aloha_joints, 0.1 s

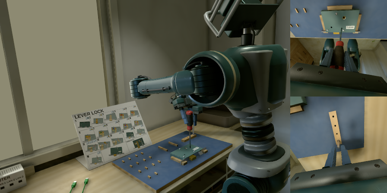R joints 43 40 -50 96 -124 98 129, 464 -231 108, 0 0 -100, 100 4 0, 16. L joints 82 9 -92 92 -75 95 70, 322 -19 207, -41 10 -91, -25 -97 0, 33. Torso joints 486. Base. Camera -350 806 550, 76 -62 -19, -64 -77 -7
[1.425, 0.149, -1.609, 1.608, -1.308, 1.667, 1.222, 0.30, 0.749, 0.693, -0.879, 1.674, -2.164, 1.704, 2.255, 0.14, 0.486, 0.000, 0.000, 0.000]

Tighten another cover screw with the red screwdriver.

[1.411, 0.267, -1.581, 1.608, -1.289, 1.565, 1.470, 0.00, 0.749, 0.693, -0.879, 1.674, -2.164, 1.704, 2.255, 0.14, 0.486, 0.000, 0.000, 0.000]
